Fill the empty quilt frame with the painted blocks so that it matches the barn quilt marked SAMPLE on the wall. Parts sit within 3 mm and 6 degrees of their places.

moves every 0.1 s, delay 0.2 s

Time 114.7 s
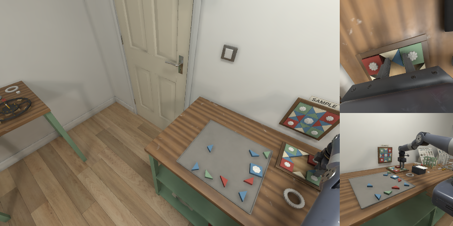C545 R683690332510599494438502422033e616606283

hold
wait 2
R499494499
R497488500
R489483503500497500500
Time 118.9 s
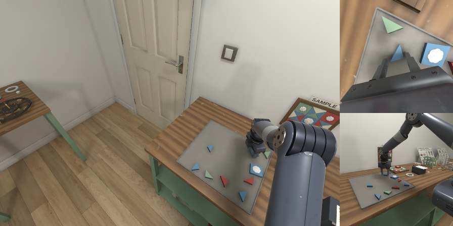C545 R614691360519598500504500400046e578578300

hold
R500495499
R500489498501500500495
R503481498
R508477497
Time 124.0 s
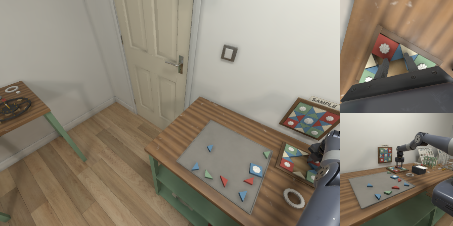C545 R685690341520598502511500401045e614606285

R489482502500498499500
R478482504500495500495
R462487508501491500500
R448495511501489500500
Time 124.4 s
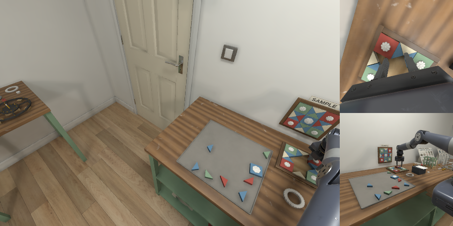C545 R683686341520598502512500401045e612601285

R439498514501487500500
R437499514501486500500
R436499514502486500500
R437499514502487500500
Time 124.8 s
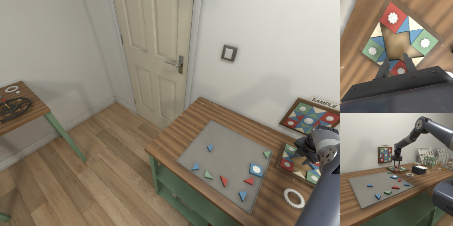C545 R663683346520598507527501404040e602583287

R436500514501487499500
R436500514501486499500
R437499514501486499500
R437499514502487499500
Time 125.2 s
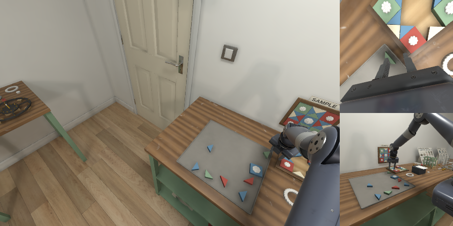C545 R635683353519597513547502412040e588571290

R437499514502487499500
R437499514501486499500
R437499514501486498500
R438499514502487498500
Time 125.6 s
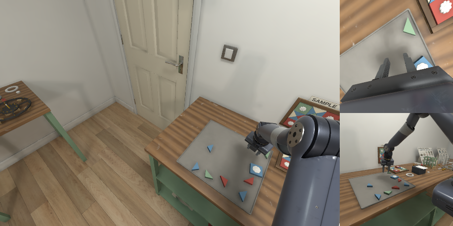C545 R608683359518596519564503423040e575565293

R437499514502487498500
R437499513502487498500
R442500512502488498500
R450502511502489498500
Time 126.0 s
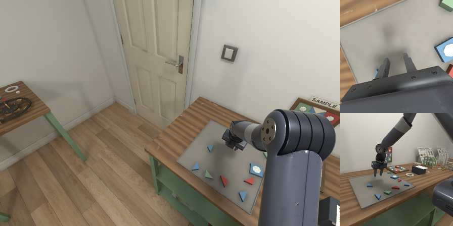C545 R580683366517595524578502438040e560563295

R466503507501493499500
R482503503500496500500
R493501500500498500500
hold
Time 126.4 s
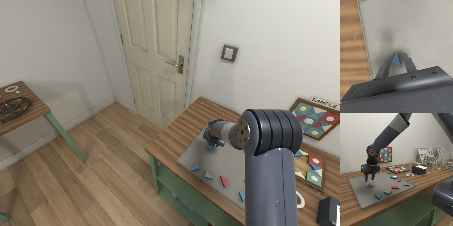C545 R559684371517594529587500450040e549564297

R501499499
hold
hold
hold
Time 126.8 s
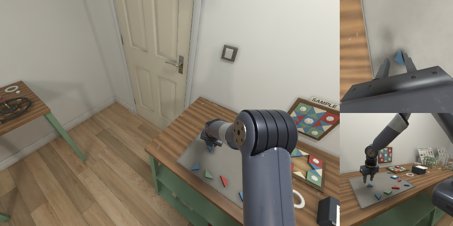C545 R557684371516594529588500452040e548565298

hold
R501499499
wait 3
R500504498
R500508498
R500512498
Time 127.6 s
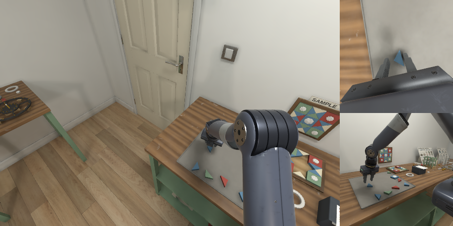C545 R558684371516594529588500452040e548565298

R500513499501500500500
R500510499
R500505499
R501502499
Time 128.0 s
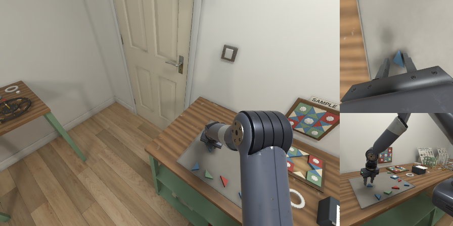C545 R557689371516594529588500452040e548568300

R501500499500500500484
hold
hold
hold
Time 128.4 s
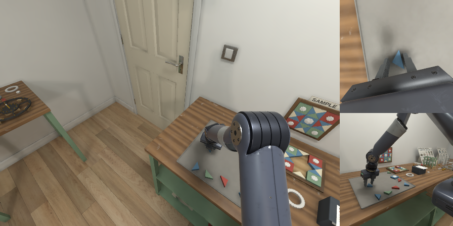C545 R558691371516594530588500452040e548569300

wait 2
R500498499500500500495
R500495499
R500489499
R503482498
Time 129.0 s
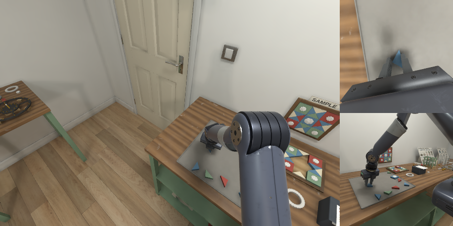C545 R558691371516594529588500452027e548569300

R509477497500501500500
R523482496
R537491494500501500500
R550497493500502500500
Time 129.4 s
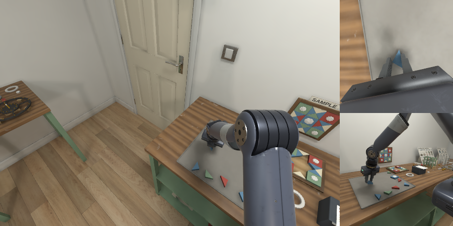C545 R559684371516594529587500451027e549564297

R557499492500503500500
R560499492
R560499491500502500500
R561499491500503499500
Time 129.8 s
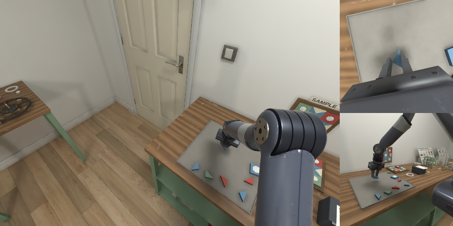C545 R579682368517594529586500449027e560563295

R559499491
R559499491500502500500
R560499491500503500500
R560499491
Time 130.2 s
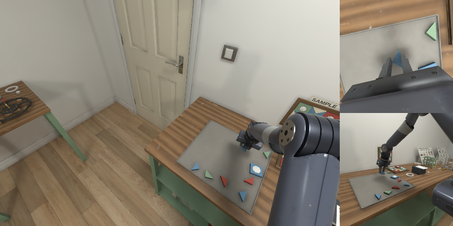C545 R605682365518594528584500446027e574565293

R559498491500502499500
R559499491500503499500
R559499491
R560499491501502500500
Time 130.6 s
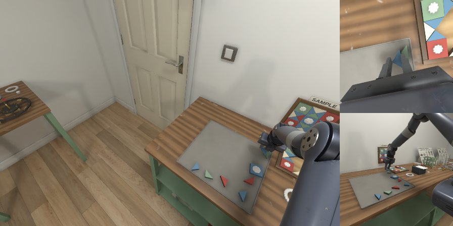C545 R631682361518594527583500444027e587571290

R560498491501503500500
R559499491
R558499491500502499500
R554502492500502499500
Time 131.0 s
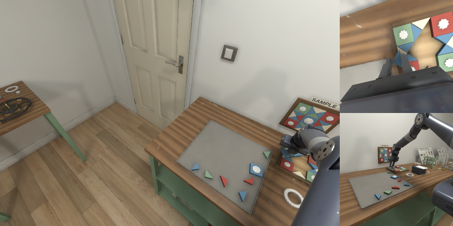C545 R657682358519594527580501441027e600580287

R545504493500502499500
R530505495
R516504497
hold
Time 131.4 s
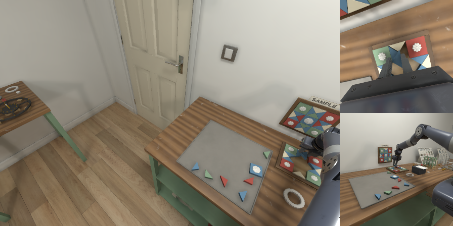C545 R680683355520594526579500438027e611596285

R501500499500501500500
hold
R499499500
hold
